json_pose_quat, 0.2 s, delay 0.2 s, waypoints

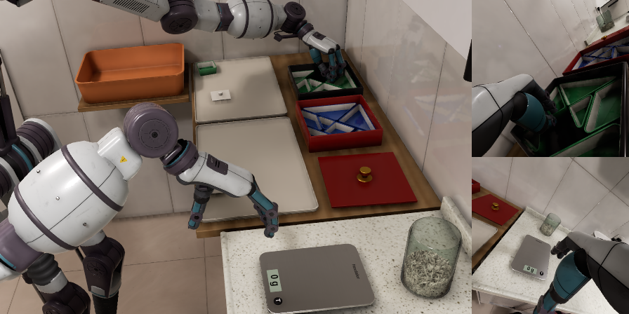R 597 -122 204, 0 0 -100, 97 26 0, 119, tips 21 -14 152, 30 130 154, 6 130 154. L 586 836 39, 32 -10 -94, -89 30 -34, 0, tips 22 -49 153, 35 -67 155, 9 -68 155. Base. Camera 899 -774 864, -32 75 -58, 93 36 -6
{"right": {"position": [0.597, -0.122, 0.204], "rotation": [0.000, -0.608, -0.794, 0.000], "gripper": 0.119, "thumb": [0.021, -0.014, 0.152], "index": [0.030, 0.130, 0.154], "middle": [0.006, 0.130, 0.154]}, "left": {"position": [0.586, 0.836, 0.039], "rotation": [0.102, -0.575, 0.800, -0.138], "gripper": 0.000, "thumb": [0.022, -0.049, 0.153], "index": [0.035, -0.067, 0.155], "middle": [0.009, -0.068, 0.155]}, "base": [0.000, 0.000, 0.000]}

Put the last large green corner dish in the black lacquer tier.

{"right": {"middle": [0.006, 0.130, 0.155]}, "left": {"position": [0.586, 0.837, 0.040], "thumb": [0.022, -0.048, 0.153], "index": [0.035, -0.068, 0.155], "middle": [0.008, -0.068, 0.155]}}
